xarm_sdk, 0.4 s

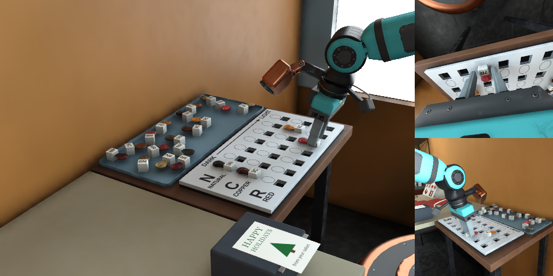R 404 -79 39, 23 -8 -97, 33 94 0, 33. Base. Camera 408 996 589, 21 -86 -46, -98 -22 -3
arm.set_servo_cartesian([404.2, -78.6, 39.3, -179.9, 14.2, 160.7])
arm.set_gripper_position(255)
base.move(0.0, 0.0, 0.0)

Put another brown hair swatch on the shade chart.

arm.set_servo_cartesian([460.3, -84.8, 68.3, -179.9, 12.4, 163.1])
